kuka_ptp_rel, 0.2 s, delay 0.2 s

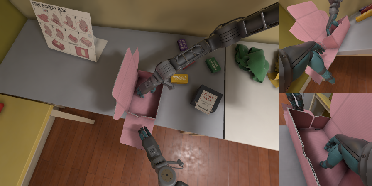R joints 39 2 -54 69 23 -56 14, 584 93 797, 1 0 -100, 80 59 1, 48, tips 15 16 124, 21 79 125, 4 79 125, -12 80 122. L joints 17 69 -47 93 129 -23 -75, 508 336 807, 23 -23 -94, -67 67 -33, 96, tips 15 12 123, 21 -106 124, 4 -106 126, -13 -107 122. Torso joints 608. Base. Camera 502 321 1545, 17 -28 -95, -96 -27 -9

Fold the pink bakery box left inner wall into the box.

R: GRIP(55.1)
L: PTP_REL {A1 -9.20, A2 -6.23, A3 14.29, A4 -8.28, A5 1.83, A6 -12.86, A7 -9.09}
